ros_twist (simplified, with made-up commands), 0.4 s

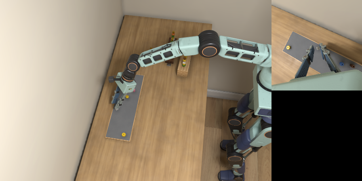R 787 165 70, 33 28 -90, 65 -76 0, 25. Base. Camera 483 1000 1468, 13 -55 -83, -98 -18 -3

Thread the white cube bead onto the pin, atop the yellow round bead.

twist: {linear: {x: 0.001, y: 0.001, z: -0.024}, angular: {x: -0.01, y: 0.01, z: 0.02}}
gripper: {position: 0.025}
cmd_vel: {linear: {x: 0.000, y: 0.000}, angular: {z: 0.000}}
